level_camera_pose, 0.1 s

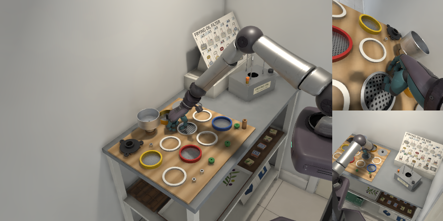R -16 893 1054, 0 100 0, -97 0 -23, 10, tips 18 29 106, 18 64 108, 6 44 74, -10 40 66, -21 39 60. Base. Camera 1769, -5 59 81, 100 8 0
R496723513500600500403500477010t500500500i500500500m500500500r500500500l500500500 B500500500

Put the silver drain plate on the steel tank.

R496726513500600500403500477010l500500501
